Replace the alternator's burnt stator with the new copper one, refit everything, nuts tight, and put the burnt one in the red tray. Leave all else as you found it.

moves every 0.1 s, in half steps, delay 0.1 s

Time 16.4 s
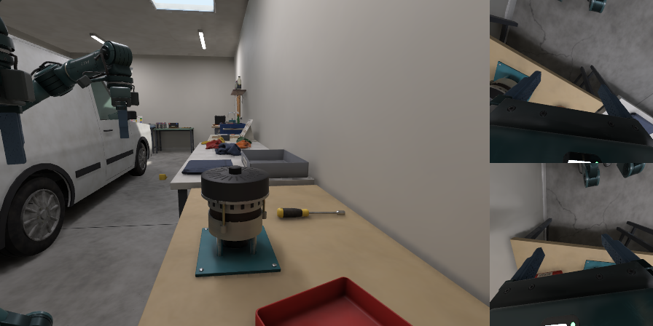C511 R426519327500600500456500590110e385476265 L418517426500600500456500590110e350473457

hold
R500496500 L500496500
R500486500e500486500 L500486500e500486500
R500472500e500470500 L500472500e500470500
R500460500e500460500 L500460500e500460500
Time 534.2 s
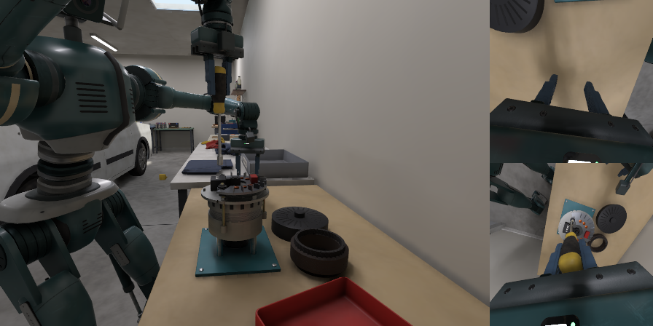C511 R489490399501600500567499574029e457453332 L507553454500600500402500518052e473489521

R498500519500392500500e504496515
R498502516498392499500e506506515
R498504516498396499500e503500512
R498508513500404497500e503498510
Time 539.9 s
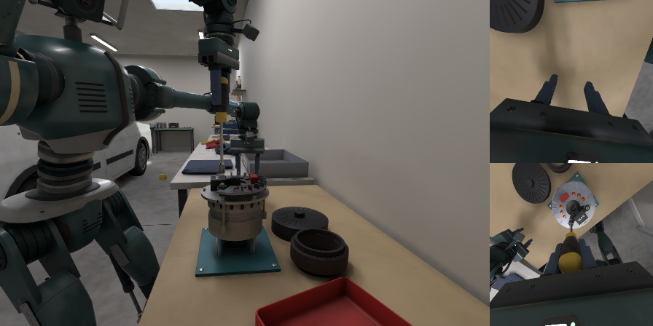C511 R490495399499600501482501402029e445432338 L507553454500600500402500518052e473489521

R500500500498388499500
R500502500500386497500
R499502502501386498500e517526488
R500500500501388498500
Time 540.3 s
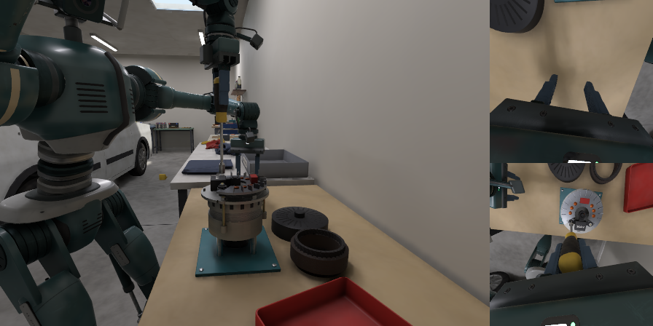C511 R490495399499600500561500421029e449439335 L507553454500600500402500518052e473488521

R500500500501388498500
R500502500500388500500
R500500500500388500500e512522497
R499500502500388500500
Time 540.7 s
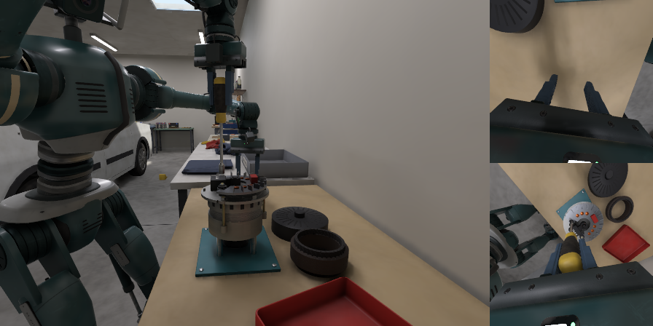C511 R490495399499600499600501491029e453445334 L507553454500600500402500518052e473489521

R499500502501386498500
R502500501501388498500
R500500500501386498500e510520497
R500500500498386499500
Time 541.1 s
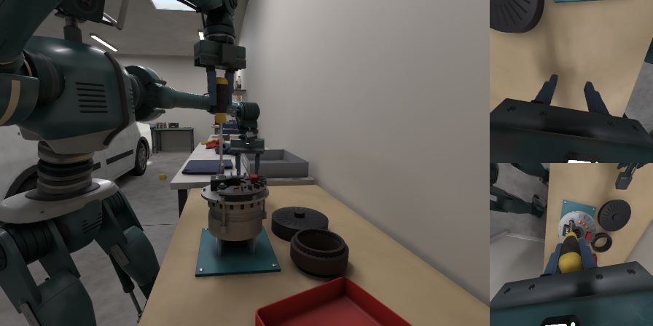C511 R490495399500600499565500576029e455450333 L507553454500600500402500518052e473489521

R500500500500388497500
R500502503500388500500
R502500501500386500500
R502500501500388500500e507518498
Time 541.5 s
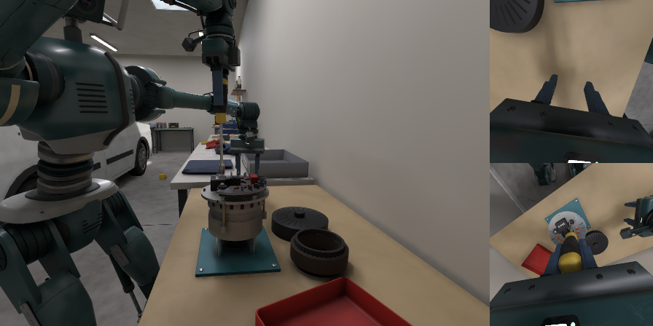C511 R490495399501600499487501599029e458455332 L507553454500600500402500518052e473489521

R500502500501396498500
R500506500500434500500
R500510500500476500500
R499510502
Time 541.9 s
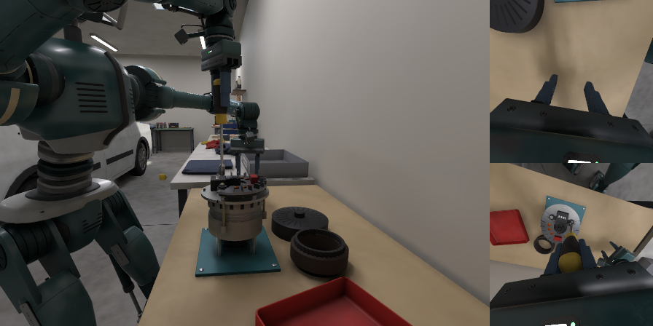C511 R490496399501600500441500581029e459458332 L507553454500600500402500517052e473488521

hold
hold
hold
R500510500499548502500
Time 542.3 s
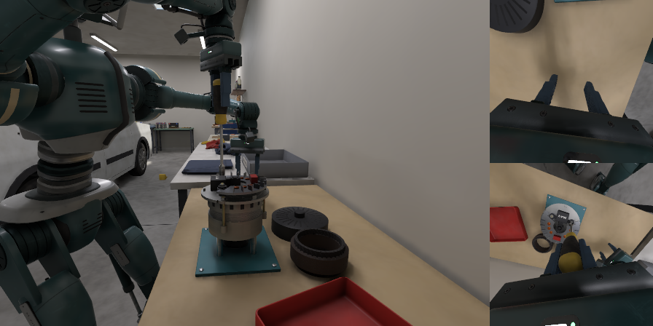C511 R490496400501600500440501580029e459458332 L507553454500600500402500518052e473489521

R501510498499596502500
R501510498499614502500e491480498
R501510498499616502500e490478500
R500510500499616502500e490478500
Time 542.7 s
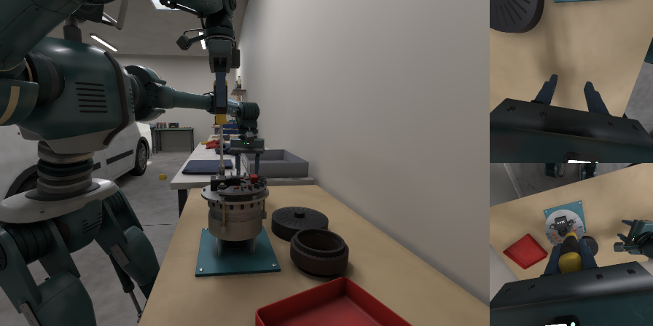C511 R490496399501600499511500599029e457454332 L507553454500600500402500518052e473489521

R500510500499616502500e492480501
R501510498499616502500e492480501
R500510497499616502500e489480502
R500510497499616502500e489478502
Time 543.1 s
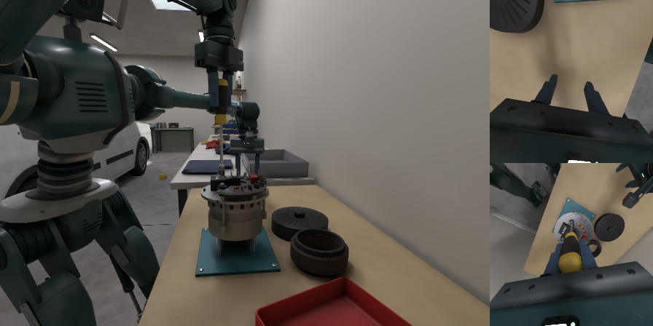C511 R490496399501600499587500550029e455449333 L507553454500600500402500518052e473489521

R500510500499616502500e489478504
R500510500499616502500e488476506
R500510500499616502500e488478506
R501510498500616503500e488476506
